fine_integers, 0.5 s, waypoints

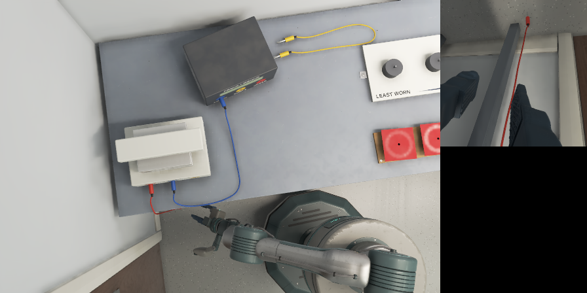R 275 526 389, 37 60 -71, -85 53 0, 44. Base. Camera 335 393 2311, 11 -2 -99, -21 -98 -1
27518,52625,38900,-11706,21150,4865,4442,0,0,0

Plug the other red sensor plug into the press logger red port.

27508,52654,31520,-11702,21148,4863,4442,1,-1,2
